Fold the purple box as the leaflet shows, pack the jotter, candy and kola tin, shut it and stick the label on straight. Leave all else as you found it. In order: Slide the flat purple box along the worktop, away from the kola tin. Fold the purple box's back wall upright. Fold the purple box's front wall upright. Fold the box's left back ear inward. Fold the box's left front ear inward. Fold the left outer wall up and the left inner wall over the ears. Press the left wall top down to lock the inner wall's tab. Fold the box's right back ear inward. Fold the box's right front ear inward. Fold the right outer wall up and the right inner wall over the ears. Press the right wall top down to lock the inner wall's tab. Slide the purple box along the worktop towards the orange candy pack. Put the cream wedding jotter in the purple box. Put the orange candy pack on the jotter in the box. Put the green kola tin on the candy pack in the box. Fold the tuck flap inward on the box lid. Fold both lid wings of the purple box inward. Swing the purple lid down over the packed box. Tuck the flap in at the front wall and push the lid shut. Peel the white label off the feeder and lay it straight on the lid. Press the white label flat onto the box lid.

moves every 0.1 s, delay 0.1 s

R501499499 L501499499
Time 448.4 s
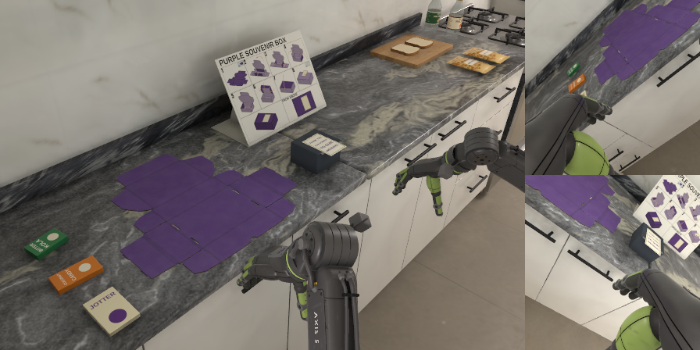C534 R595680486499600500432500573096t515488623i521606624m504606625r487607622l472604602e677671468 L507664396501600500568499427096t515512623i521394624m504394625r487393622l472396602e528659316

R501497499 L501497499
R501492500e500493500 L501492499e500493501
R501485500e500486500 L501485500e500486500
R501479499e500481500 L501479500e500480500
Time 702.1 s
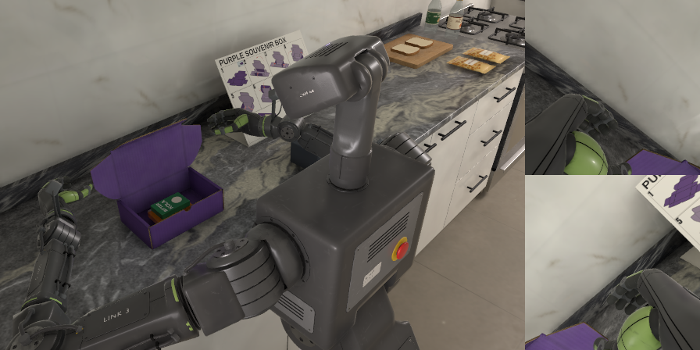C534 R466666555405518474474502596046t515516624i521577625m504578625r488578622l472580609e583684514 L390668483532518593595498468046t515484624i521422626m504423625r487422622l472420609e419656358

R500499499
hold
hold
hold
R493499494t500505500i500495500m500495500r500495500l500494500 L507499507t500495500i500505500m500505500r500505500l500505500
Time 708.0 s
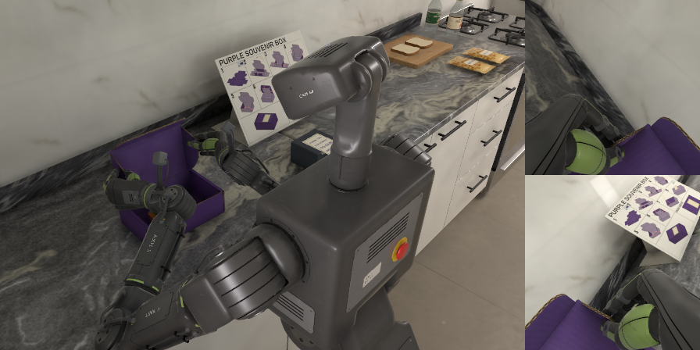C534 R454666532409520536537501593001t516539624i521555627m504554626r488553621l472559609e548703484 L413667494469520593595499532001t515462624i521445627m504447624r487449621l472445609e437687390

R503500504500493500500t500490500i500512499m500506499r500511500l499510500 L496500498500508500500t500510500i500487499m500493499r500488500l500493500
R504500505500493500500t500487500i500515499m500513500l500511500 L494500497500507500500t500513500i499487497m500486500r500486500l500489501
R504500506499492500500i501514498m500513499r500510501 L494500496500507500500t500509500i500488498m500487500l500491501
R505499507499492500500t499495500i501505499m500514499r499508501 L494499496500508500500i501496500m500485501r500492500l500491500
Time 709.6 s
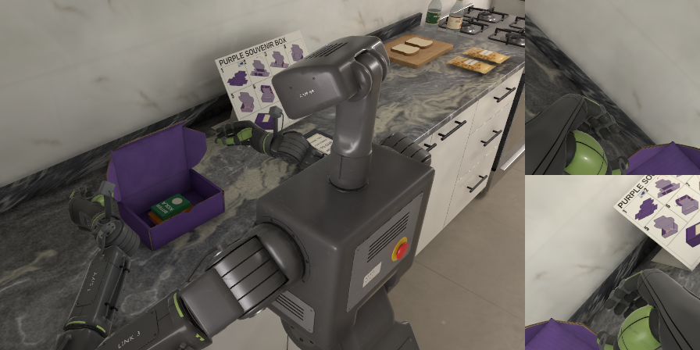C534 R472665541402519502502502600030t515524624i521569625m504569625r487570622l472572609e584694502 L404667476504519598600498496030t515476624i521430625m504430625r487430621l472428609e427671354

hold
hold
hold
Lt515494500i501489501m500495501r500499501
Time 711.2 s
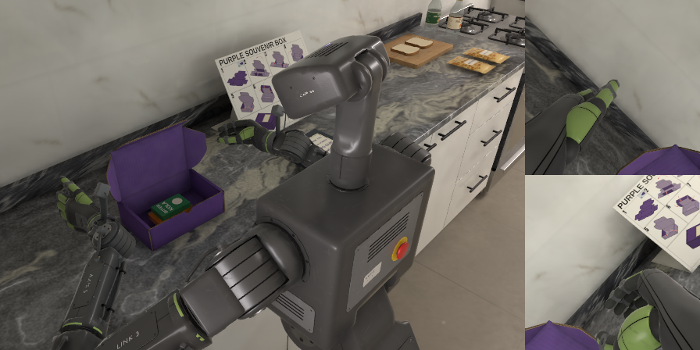C534 R473665541402519501502502600030t515524624i521569625m504569625r487570622l472572609e585694503 L403667476505519598600498496000t562402579i524410609m504403618r486403614l465407599e427671353

Lm500507496l502517494
Lr500504498l501507497
hold
Rt515506500i500511501m500505502r500501500
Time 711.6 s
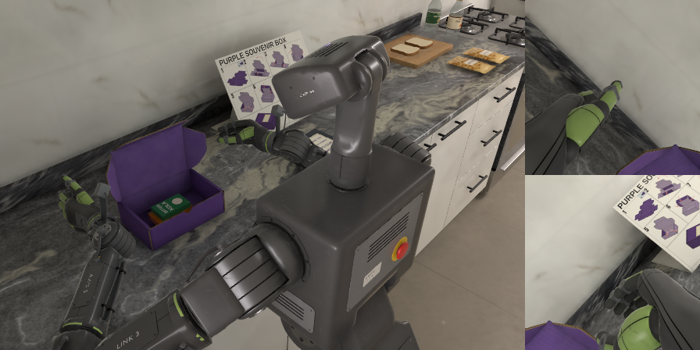C534 R473665541402519501502502600030t515524624i521569625m504569625r487570622l472572609e585694503 L403667476505519598600498496000t564404580i523420605m504416611r487421607l468431592e427671353

Rt539524493i502535497m500523504r499512502l499504500
Rt550543477i504560482m500557496r497539499l494519497
Rt536557462i505557474m500571480r497555490l491532490
Rt503559455i503537476m501551479r496559474l490540481
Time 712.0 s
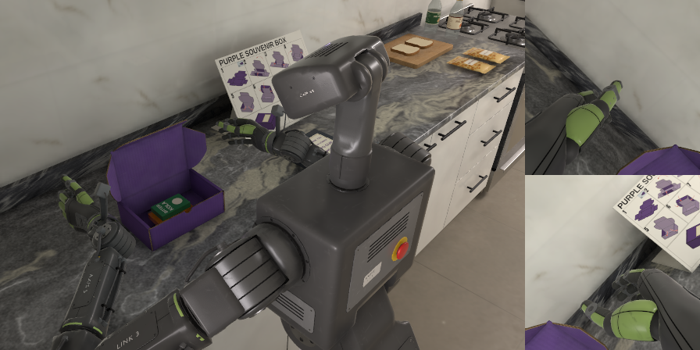C534 R473665541402519501502502600044t562554612i524617617m504611628r485596624l469584608e585694503 L403667476505519598600498496000t564404580i523420605m504416611r487422606l468431591e427671353

Rt487541468i501515488m501523484l494531481
Rt490518485i500505495m500510491r499513489l498511493
Rt495504497i500493506m500502497l500502498
Rt502498502i498470514m500483510r501488509l500498502
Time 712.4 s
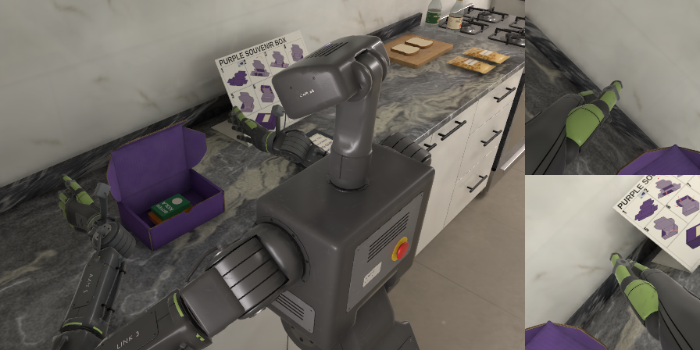C534 R473665541402519502502501600028t558603574i526641600m504650606r482641601l461618591e585694503 L403667476505519598600498496000t564404580i523420605m504416611r487422606l468431591e427671353

Rt504495504i497452508m500454514r503467514l503483507
Rt506494505i498452498m500446504r504449507l505464507
Rt505495504i499470490m500457494r503453496l506457498
Rm500478492r501473493l504472494
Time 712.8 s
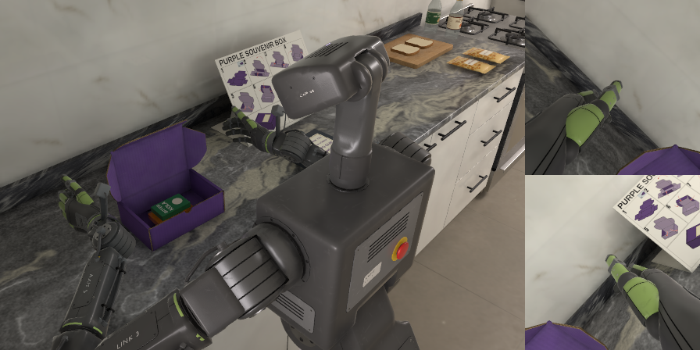C534 R473666541402519501502502600000t563598578i523588610m504598617r486597614l465590600e585694503 L403667476505519598600498496000t564404580i523420605m504416611r487422606l468431591e427671353

hold
Rr500496498l501496497
R499499500499499500500 L501499502500501499500
R487499500494496498500l500498498 L501499513497504494500
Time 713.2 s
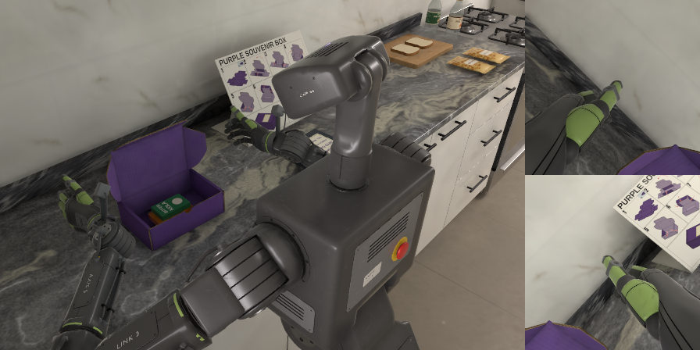C534 R473665541402519501502502600000t565596580i523581605m504585611r487579607l469570592e585694503 L403667476505519598600498496000t564404580i523420605m504416611r487422606l468431591e427671353

R475498500489492495500 L501499526494508489500
R468498501486491493500 L500498533493510487500
R468499502485491493500 L500498533492510486500
R469498500486490493500 L501497532492510486500
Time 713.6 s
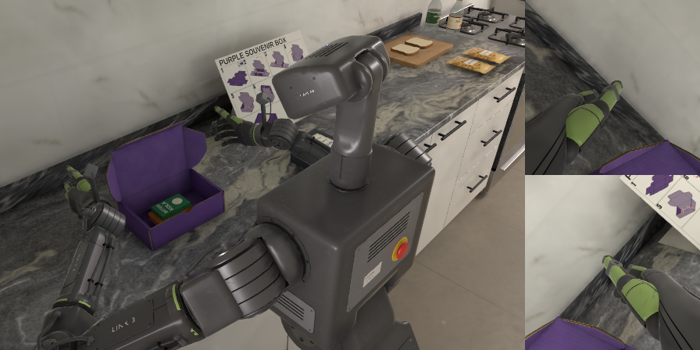C534 R461666542404525487492519598000t565596580i523581605m504584611r487578606l469569591e577689510 L404667487520525595597481485000t564404580i523420605m504416611r487422606l468431591e423666361

R470497499486490493500 L502497531492509487500
R469497499486491494500 L502497531493509487500
R469498500486491494500 L502498531493510486500
R468498501486491493500 L501498532492510486500
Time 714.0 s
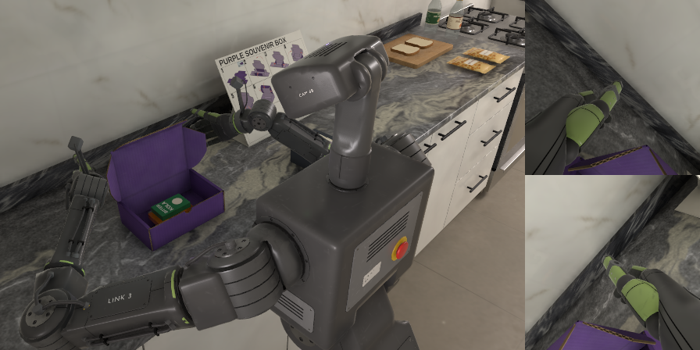C534 R448666541410529468481540590000t565596580i523581605m504584611r487578606l469569591e562681517 L405667501538529588588460475000t564404580i523420605m504416611r487422606l468431591e418658376

R469498500487492494500 L503498532493508487500
R474497494490496495500e469483503 L508497527495505490500e502489536
R481497489493501496500 L512497520496500493500
R487495487497508498500 L514496512497492497500
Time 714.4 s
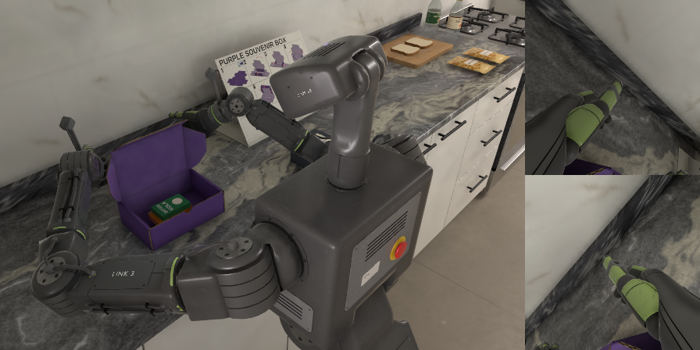C534 R435665540416529455477557579000t565596580i523581605m504584611r487578606l469569591e548674519 L407667513552529581577443471000t564404580i523420605m504416611r487422606l468431591e418653392

R492495486500514499500 L515496507499486499500
R493496487501516500500 L513495506500483500500
R493496490501516501500 L510495507501484501500
R497497491503513503500 L510496503503488503500
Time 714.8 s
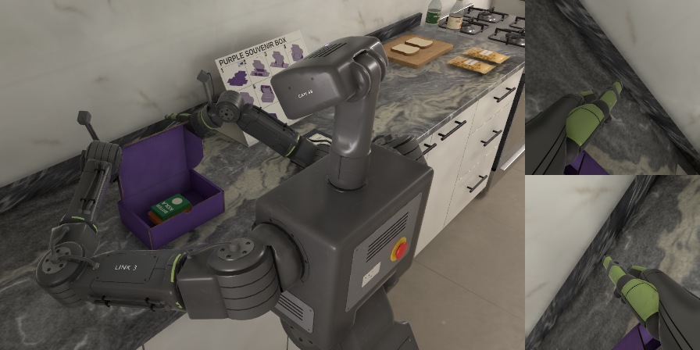C534 R431664535409530471493558581000t565596580i523581605m504584611r487578606l468569591e542674517 L411666517536530589580441487000t564404580i523420605m504416611r487422606l468431591e418651396

R503497490504508505500 L511497497505492504500
R508498488505503506500 L512498492507496505500
R510497487506501507500t501499500 L513498490507499505500
R507498490 L510499493504500504500
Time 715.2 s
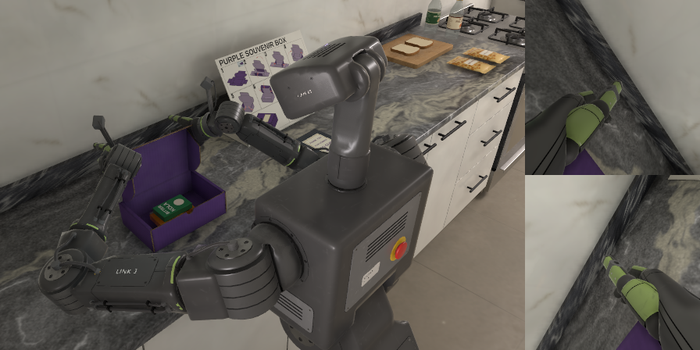C534 R432663532405524482497553585000t565596580i523581605m504584611r487578606l468569591e542678514 L414665516525524594584447491000t564404580i523420605m504416611r487422606l468431591e419654395

hold
Rt499500500
Lt500501500
R500500497501500501500 L504500500501499500500e500499501
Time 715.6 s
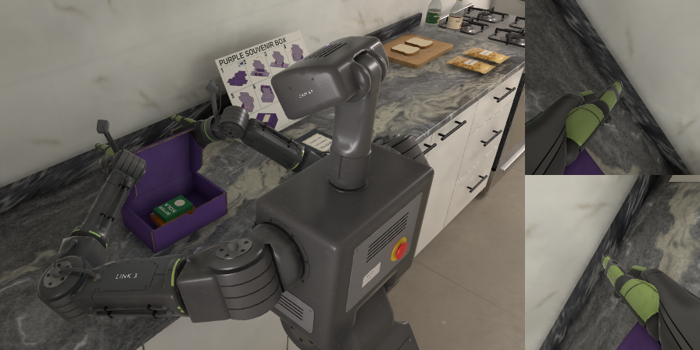C534 R433663531404523482496551586000t565595580i523581605m504584611r487578606l468569591e545681513 L416664514525523594586449489000t564404580i523420605m504416611r487422606l468431591e419656393

R504501493503500503500 L508502496503499502500e501505496
R509502488505501506500 L512503491505500505500e505518491
R512503486506501507500 L514504488507500506500e509529489
R512505485506500508500l499499500 L515505488508500506500t499499500e511532488
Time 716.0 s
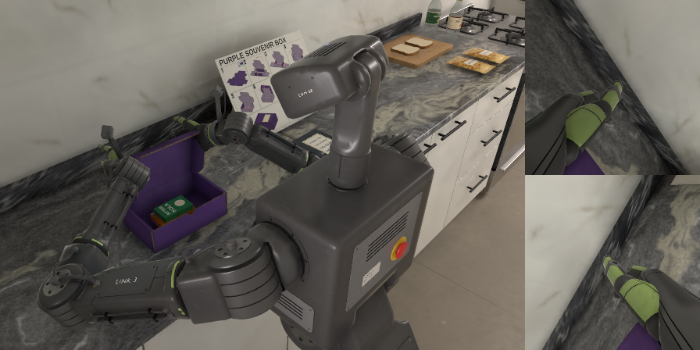C534 R436663528403519483494546589000t564595580i523581605m504584611r487578606l469569591e548683512 L418665512525519595588454487000t565405580i523420605m504416611r487422606l469431591e419658390

R512506486506498508500 L514506488509502506500e513533486
R512507487506496508500 L513508488509503506500e514532484
R512509487505495509500 L511509488509505506500l499501499e515530483
R512511488505494510500 L510511488510506506500e514526481
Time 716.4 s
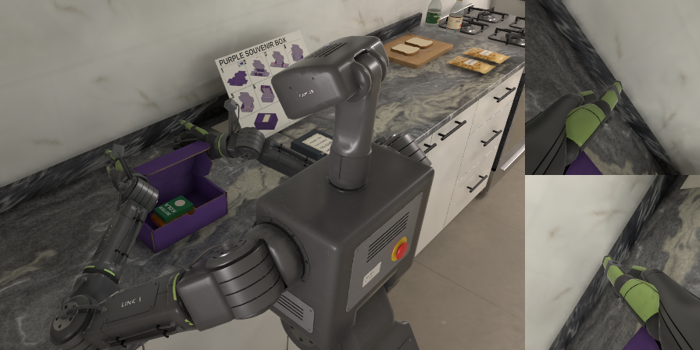C534 R441664523402510480485534593000t564595580i523581605m504584611r487578606l470569591e556689510 L423666506527510596591465478000t564404580i523420605m504416611r487422606l469431591e424670383

R512512490505494510500l497499500 L509512488510506505500t501500499e514522481
R511512491505494509500 L508511489509506505500t501500500e514520483
R508508494 L505507492506504503500l498501500
R504505497500499502500
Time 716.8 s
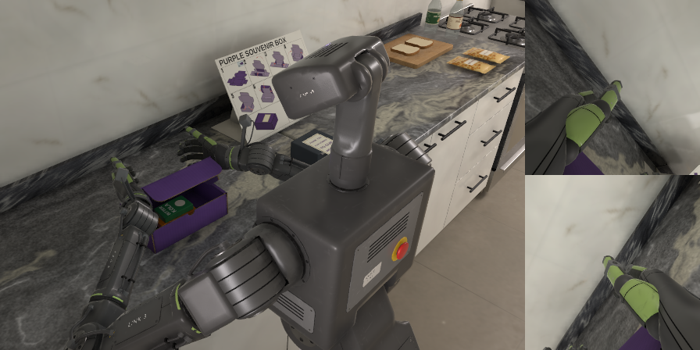C534 R445668519404500472473523593000t564595580i523581605m504584611r487578606l469568591e566693507 L427669502535500594591476466000t565404580i523420605m504416611r487422606l469432590e429679376

Rl498500500 L500502499
Ll499500501
R502501501l498500500
R510497507
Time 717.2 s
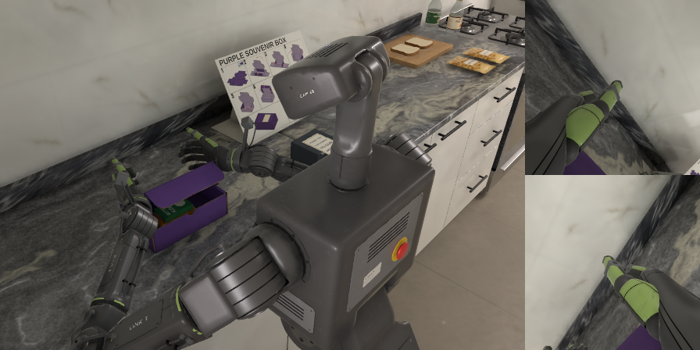C534 R446668519404499472472523593000t564595580i523581605m504584611r487578606l468568591e568693506 L427670502536499593591477465000t565404580i523420605m504416611r487422606l468432591e430680375

R520491514500500500500l498501500e520487514
R527484514502499497500l498501500e527477523
R528478509505497493500l501501500 Ll499499500
R524477500510495488500l502500500
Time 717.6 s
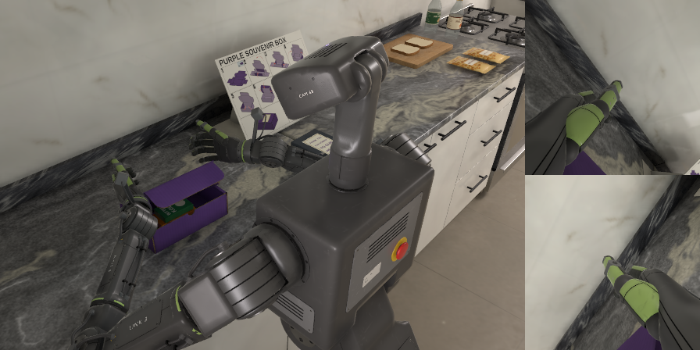C534 R454663523404503471472522593000t564595580i523581605m504584611r487578606l466569591e575688511 L427670502536499593591477465000t565404580i523420605m504416611r487422606l468432591e430680375

R521476493514493483500
R519476488515492480500
R517478488514492481500
R511486492509494488500
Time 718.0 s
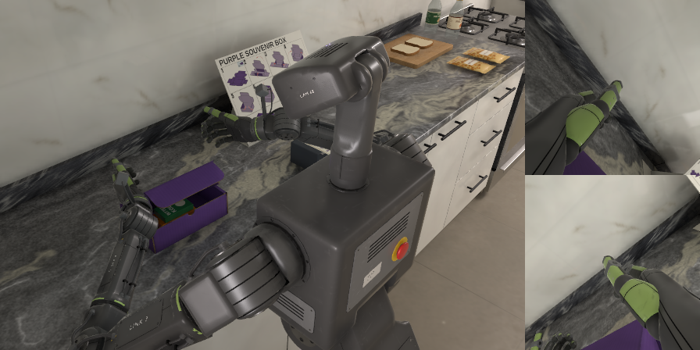C534 R463655520412532465467512594000t564595580i523581605m504584611r487578606l468569591e582670524 L427670502536499593591477465000t565404580i523420605m504416611r487422606l468431591e430680375

hold
R501499498
hold
Ll500501499
Rt507491505i500502506m500501501
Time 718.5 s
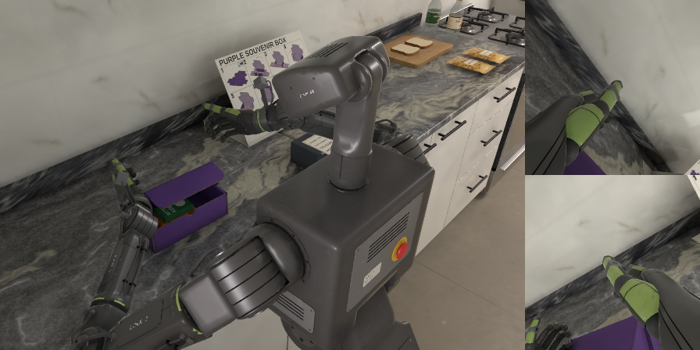C534 R465653519416540464465510593000t564595580i523581605m504584611r487578606l468569591e582663527 L427670502536499593591477465000t565404580i523420605m504416611r487422606l468431591e430680375

Rt512463524i499510516m500503504r500504505l500502503
Rt495432540i498520518m500513511r500513511l502510511 Ll499500500
Rt457412538i498526509m500516511r501521514l502527513
Rt443428521i499510504m500516508r501519510l503531507
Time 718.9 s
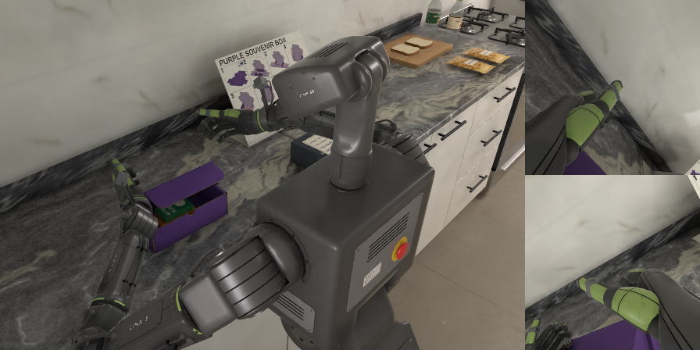C534 R465653519416540464465510593033t571547612i522598623m504594620r487588615l469576599e582664527 L427670502536499593591477465000t565404580i523420605m504416611r487422606l469432590e430681375

Rt459458504m500508503r501515504l502523499
Rt479481497i500498501m500504501r500507501
Ri500501500 Ll499500501
Rt495496499
